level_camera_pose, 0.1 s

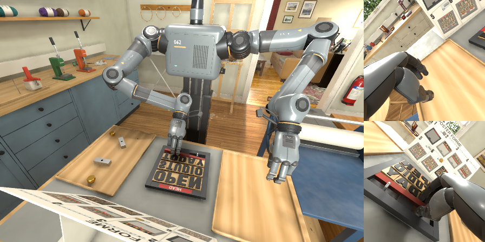R -12 497 521, -12 96 -26, -17 -28 -95, 14, tips 17 31 124, 25 61 125, 6 61 124, -13 42 57. L 306 426 358, 0 100 0, 31 0 95, 39, tips 16 -18 124, 26 -74 125, 6 -74 125, -13 -40 66. Base. Camera 538, 1 55 84, 100 -2 0
R497624380488596474483472405014t500500500i500500500m500500500r500500500 L576606340500600500531500595039t500500500i500500500m500500500r500500500 B500500500

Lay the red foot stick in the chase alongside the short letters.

R497624380488596474483472405021t500496500i501506500m500505500r500499504
